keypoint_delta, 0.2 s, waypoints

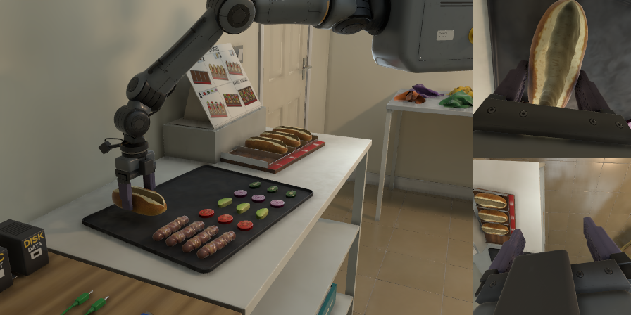R 588 6 1694, 0 100 0, 97 0 -24, 94. L -255 470 1060, 0 100 1, 53 -1 85, 72. Base. Camera 529, 0 32 95, 100 0 0

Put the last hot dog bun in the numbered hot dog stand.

R500500500 L519472522499499496502500504 B500500500
